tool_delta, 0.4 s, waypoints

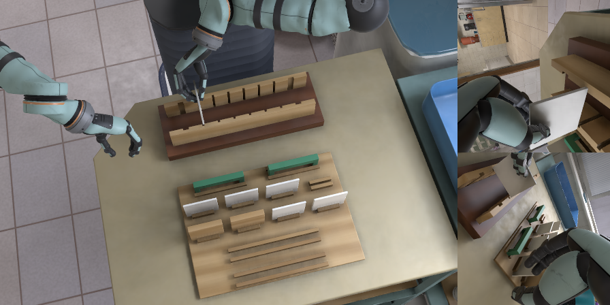R -273 1067 462, 5 94 -34, 99 0 14, 26, tips 13 20 105, 18 58 106, 4 59 105. L -126 1098 599, 20 66 -72, 98 -8 20, 0, tips 13 -32 104, 17 -44 104, 4 -43 103. Base. Camera 1232, -5 92 39, 100 5 0

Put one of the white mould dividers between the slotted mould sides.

R500500499500500499501t500499501i500501500m500500500 L503499501500503500500t500486494i499507497m500506497 B500500500
